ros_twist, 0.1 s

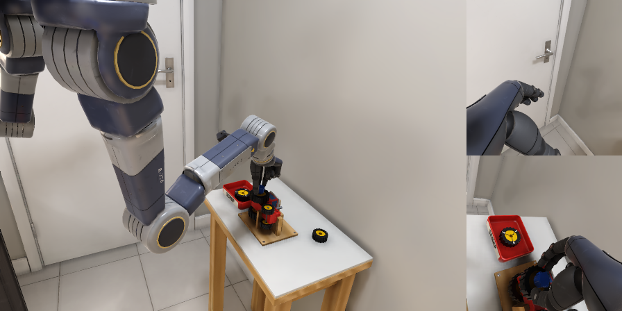R 528 -101 128, 0 0 -100, 91 42 0, 35, tips 15 22 124, 23 71 125, 7 72 125, -10 40 66, -21 40 59. L 307 420 435, 55 -35 -76, -58 -81 -5, 96, tips 15 12 123, 21 -106 124, 4 -106 125, -13 -107 122, -28 -104 102. Base. Camera -68 -589 579, 64 64 -42, 73 -69 5

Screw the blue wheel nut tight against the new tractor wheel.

right_twist: {linear: {x: 0.001, y: -0.004, z: -0.001}, angular: {x: -0.01, y: -0.02, z: 2.04}}
right_gripper: {position: 0.035}
right_thumb: {thumb_x: 0.000, thumb_y: 0.000, thumb_z: 0.000}
right_index: {index_x: 0.000, index_y: 0.000, index_z: 0.000}
right_middle: {middle_x: 0.000, middle_y: 0.000, middle_z: 0.000}
right_ring: {ring_x: 0.000, ring_y: 0.000, ring_z: 0.000}
right_little: {little_x: 0.000, little_y: 0.000, little_z: 0.000}
left_twist: {linear: {x: 0.000, y: 0.000, z: 0.000}, angular: {x: 0.00, y: 0.00, z: 0.00}}
left_gripper: {position: 0.096}
left_thumb: {thumb_x: 0.000, thumb_y: 0.000, thumb_z: 0.000}
left_index: {index_x: 0.000, index_y: 0.000, index_z: 0.000}
left_middle: {middle_x: 0.000, middle_y: 0.000, middle_z: 0.000}
left_ring: {ring_x: 0.000, ring_y: 0.000, ring_z: 0.000}
left_little: {little_x: 0.000, little_y: 0.000, little_z: 0.000}
cmd_vel: {linear: {x: 0.000, y: 0.000}, angular: {z: 0.00}}
